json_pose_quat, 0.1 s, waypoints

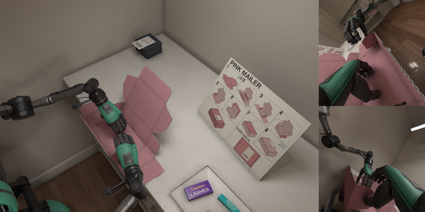R 523 -114 880, 24 74 -62, 18 60 78, 53, tips 15 12 124, 21 79 125, 4 80 125, -12 81 121, -27 83 109. L 571 30 818, 11 0 -99, -5 100 -1, 51, tips 15 -14 124, 21 -79 125, 4 -80 125, -12 -80 121, -28 -82 110. Base. Camera 288 -713 1820, 39 54 -75, 79 -61 -2
{"right": {"position": [0.523, -0.114, 0.880], "rotation": [0.069, 0.135, 0.891, 0.428], "gripper": 0.053, "thumb": [0.015, 0.012, 0.124], "index": [0.021, 0.079, 0.125], "middle": [0.004, 0.080, 0.125], "ring": [-0.012, 0.081, 0.121], "little": [-0.027, 0.083, 0.109]}, "left": {"position": [0.571, 0.030, 0.818], "rotation": [0.055, -0.028, 0.998, -0.003], "gripper": 0.051, "thumb": [0.015, -0.014, 0.124], "index": [0.021, -0.079, 0.125], "middle": [0.004, -0.080, 0.125], "ring": [-0.012, -0.080, 0.121], "little": [-0.028, -0.082, 0.110]}, "base": [0.000, 0.000, 0.000]}

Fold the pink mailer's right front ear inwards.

{"right": {"position": [0.519, -0.086, 0.880], "rotation": [0.036, 0.065, 0.899, 0.433], "gripper": 0.051, "thumb": [0.015, 0.014, 0.124], "middle": [0.004, 0.081, 0.125], "little": [-0.027, 0.084, 0.109]}, "left": {"position": [0.572, 0.031, 0.800], "rotation": [0.049, -0.026, 0.998, -0.003], "gripper": 0.050, "thumb": [0.016, -0.016, 0.125], "index": [0.022, -0.083, 0.126], "ring": [-0.012, -0.081, 0.121], "little": [-0.028, -0.082, 0.109]}}
